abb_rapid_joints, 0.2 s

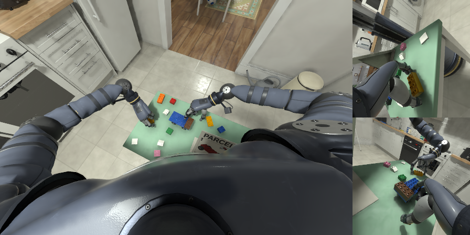R joints 34 63 -72 108 113 -42 -59, 329 -160 47, -26 26 -93, 25 95 20, 52, tips 15 1 124, 15 92 125, 6 44 74, -10 40 66, -21 39 60. L joints 52 32 -80 84 101 -82 -136, 396 81 21, 5 -37 -93, 99 11 1, 78, tips 15 0 124, 23 -93 125, 7 -93 125, -10 -40 66, -21 -39 60. Torso joints 709. Base. Head -13 67. Camera 107 -13 655, 38 -8 -92, -22 -98 0
T_ROB_R: MoveAbsJ [33.9,63.3,-72.3,108.1,113.1,-41.7,-59.1], vmax, fine, tool0;
T_ROB_R: g_MoveTo 51.5;
T_ROB_R: Set_thumb [15.3,1.4,124.2];
T_ROB_R: Set_index [15.3,92.2,125.3];
T_ROB_R: Set_middle [6.1,43.7,74.5];
T_ROB_R: Set_ring [-9.9,39.9,66.2];
T_ROB_R: Set_little [-21.3,39.3,59.9];
T_ROB_L: MoveAbsJ [51.8,31.7,-80.2,84.3,100.9,-82.0,-135.6], vmax, fine, tool0;
T_ROB_L: g_MoveTo 78.2;
T_ROB_L: Set_thumb [15.2,0.1,124.0];
T_ROB_L: Set_index [23.3,-93.2,125.4];
T_ROB_L: Set_middle [6.6,-93.1,125.0];
T_ROB_L: Set_ring [-9.8,-40.3,66.0];
T_ROB_L: Set_little [-21.4,-38.9,59.6];
Set_torso [708.6];
Set_base [0.0,0.0,0.0];
Set_head [-12.5,67.3];

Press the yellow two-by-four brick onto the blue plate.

T_ROB_R: MoveAbsJ [33.3,62.8,-72.4,107.4,113.1,-41.5,-59.8], vmax, fine, tool0;
T_ROB_R: Set_thumb [15.2,1.0,124.3];
T_ROB_R: Set_index [15.3,92.4,125.3];
T_ROB_R: Set_middle [6.9,43.7,74.6];
T_ROB_R: Set_ring [-10.0,40.0,65.4];
T_ROB_R: Set_little [-21.1,38.8,59.7];
T_ROB_L: g_MoveTo 78.0;
T_ROB_L: Set_thumb [15.3,0.0,124.1];
T_ROB_L: Set_index [23.3,-93.4,125.4];
T_ROB_L: Set_middle [6.6,-93.3,125.0];
T_ROB_L: Set_ring [-9.9,-40.3,65.6];
T_ROB_L: Set_little [-20.6,-38.9,59.5];
